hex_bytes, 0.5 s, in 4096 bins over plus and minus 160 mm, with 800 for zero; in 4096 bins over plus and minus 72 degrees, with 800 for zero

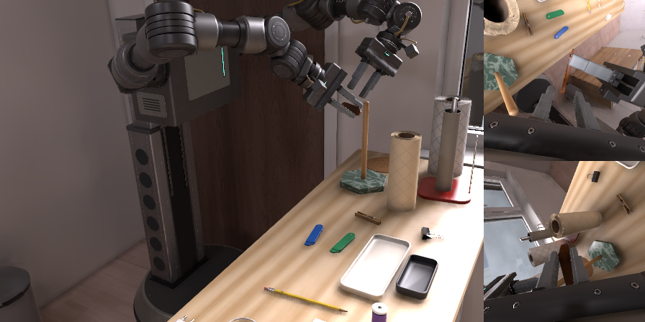R 254 355 1119, 77 64 3, -62 75 -23, 20. L 279 324 1184, -59 77 -26, -75 -64 -19, 34. Camera 1409, -3 39 92, 100 7 0

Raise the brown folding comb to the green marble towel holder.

7BD6288018208017F2FF9800800800800800800B17
